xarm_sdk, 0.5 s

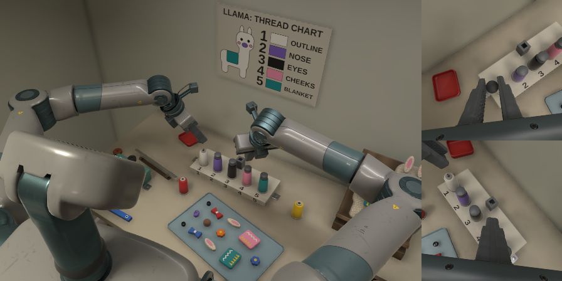R 683 -91 140, 43 25 -87, 50 -86 0, 0. L 735 90 133, 37 -33 -87, -67 -74 0, 22. Base. Camera -134 -248 921, 71 25 -65, 32 -95 -1
right.set_servo_cartesian([683.1, -91.1, 140.2, 180.0, -30.0, 30.2])
right.set_gripper_position(0)
left.set_servo_cartesian([735.3, 89.7, 132.6, -179.8, -29.3, -42.1])
left.set_gripper_position(149)
base.move(0.0, 0.0, 0.0)

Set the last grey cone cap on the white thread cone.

right.set_servo_cartesian([683.3, -91.0, 140.1, 179.9, -29.9, 30.2])
left.set_servo_cartesian([726.8, 73.8, 119.9, -179.9, -29.9, -45.1])
left.set_gripper_position(82)
